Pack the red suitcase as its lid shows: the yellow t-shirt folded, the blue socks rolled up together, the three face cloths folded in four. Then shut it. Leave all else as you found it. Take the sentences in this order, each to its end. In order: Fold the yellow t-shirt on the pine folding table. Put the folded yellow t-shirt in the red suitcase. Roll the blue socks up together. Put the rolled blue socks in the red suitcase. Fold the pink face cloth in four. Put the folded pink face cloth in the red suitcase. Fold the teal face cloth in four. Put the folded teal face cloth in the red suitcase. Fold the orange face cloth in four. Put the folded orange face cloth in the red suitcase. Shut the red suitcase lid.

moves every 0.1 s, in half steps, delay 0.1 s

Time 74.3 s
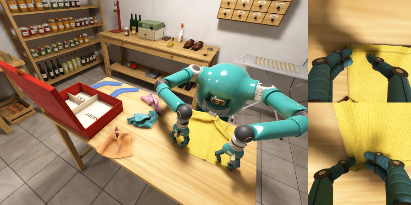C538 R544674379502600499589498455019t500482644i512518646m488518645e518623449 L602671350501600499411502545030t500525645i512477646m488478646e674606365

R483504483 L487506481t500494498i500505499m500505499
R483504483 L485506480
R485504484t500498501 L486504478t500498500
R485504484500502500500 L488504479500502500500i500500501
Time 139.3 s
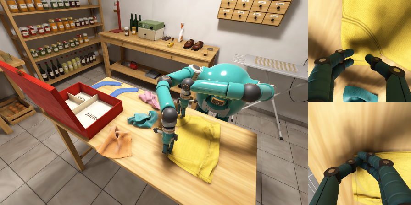C538 R528670362505598482545514588000t500496644i512504647m488505646e521615446 L551663429501600501501501400023t500520645i512480646m488480647e619595400

R501500503495502497500 L456518519499498502500
R500500500496500498500 L470514512499496502500
L484508506
hold
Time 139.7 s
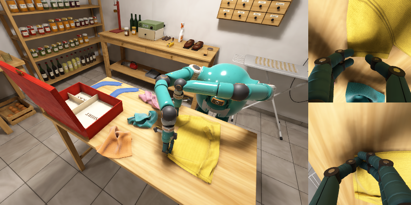C538 R528670362506598479546516587000t500496644i512504647m488505646e520615448 L544666432501600501503501400023t500520645i512480646m488480647e614599406

hold
R502500501
hold
hold
hold
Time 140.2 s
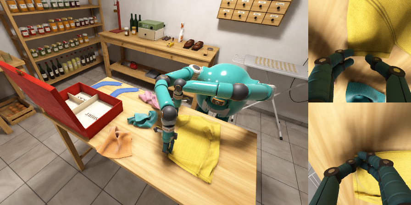C538 R528670362506598480546516587000t500496644i512504647m488505646e520615448 L543666432500600501503501400023t500520645i512480646m488480647e613599407

L496514498502502501500
L493528497
L495524497
L498508499
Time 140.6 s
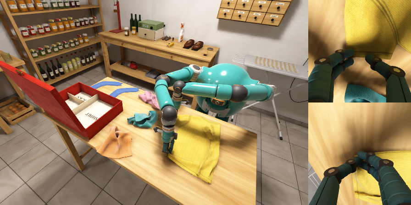C538 R528670362506598480546515587000t500496644i512504647m488505646e520616448 L542670431500600501502501400023t500520645i512480646m488480647e613602406

hold
hold
L500502500
L500504500
L500506500
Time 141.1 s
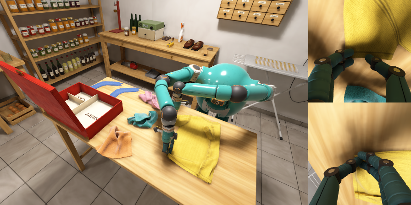C538 R528670362506598480546516587000t500496644i512504647m488505646e520615448 L542670431500600501502501400023t500520645i512480646m488480647e613602406

L500508500
L500508500
L500506500
L500506500
